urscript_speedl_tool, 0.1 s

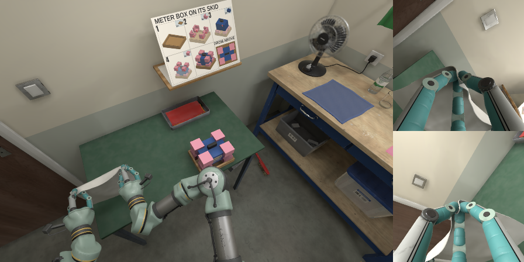R -303 719 328, -50 10 86, 5 100 -8, 1, tips 0 -7 148, 7 6 149, -6 6 148. L -473 729 231, -50 11 86, -5 -99 9, 1, tips 0 7 149, 7 -5 149, -8 -6 149. Base. Camera 993, 0 81 59, 100 0 0

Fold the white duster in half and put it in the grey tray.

speedl(in_tool([0.001, 0.003, 0.005, 0.00, 0.00, 0.00]), a=5) # right
rq_move(255) # right
set_thumb([0.000, 0.000, 0.000]) # right
set_index([0.000, 0.000, 0.000]) # right
set_middle([0.000, 0.000, 0.000]) # right
speedl(in_tool([0.000, 0.000, 0.000, 0.00, 0.00, 0.00]), a=5) # left
rq_move(255) # left
set_thumb([0.000, 0.000, 0.000]) # left
set_index([0.000, 0.000, 0.000]) # left
set_middle([0.000, 0.000, 0.000]) # left
set_base([0.000, 0.000, 0.00])
